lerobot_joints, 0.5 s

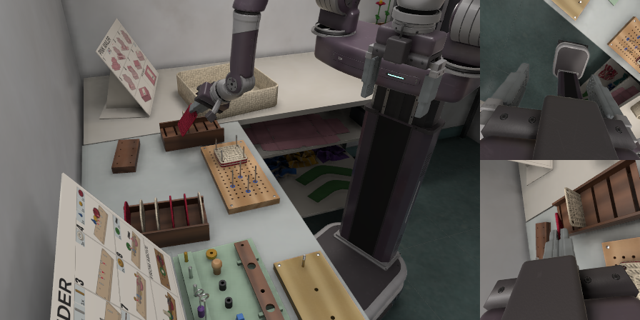R joints 10 43 50 81 73 -50 42, 419 -420 158, 15 -77 -62, -72 34 -60, 4. L joints 1 11 13 102 0 54 -1, 429 197 419, 0 0 -100, 0 -100 0, 94. Torso joints 865. Base. Camera 1049 457 718, -56 -59 -58, -73 68 1
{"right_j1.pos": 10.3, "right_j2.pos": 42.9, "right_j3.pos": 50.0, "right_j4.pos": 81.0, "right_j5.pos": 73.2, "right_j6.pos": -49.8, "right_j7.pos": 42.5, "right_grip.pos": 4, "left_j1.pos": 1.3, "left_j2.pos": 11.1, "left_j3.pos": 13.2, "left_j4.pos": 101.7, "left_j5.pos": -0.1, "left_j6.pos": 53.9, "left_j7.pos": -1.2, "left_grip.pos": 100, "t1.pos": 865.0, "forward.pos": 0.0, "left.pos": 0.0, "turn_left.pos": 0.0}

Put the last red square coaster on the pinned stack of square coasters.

{"right_j1.pos": -5.6, "right_j2.pos": 49.2, "right_j3.pos": 63.9, "right_j4.pos": 74.2, "right_j5.pos": 71.2, "right_j6.pos": -68.8, "right_j7.pos": 77.7, "right_grip.pos": 0, "left_j1.pos": 1.3, "left_j2.pos": 11.1, "left_j3.pos": 13.2, "left_j4.pos": 101.7, "left_j5.pos": -0.1, "left_j6.pos": 53.9, "left_j7.pos": -1.3, "left_grip.pos": 100, "t1.pos": 865.0, "forward.pos": -0.1, "left.pos": 0.0, "turn_left.pos": 0.0}
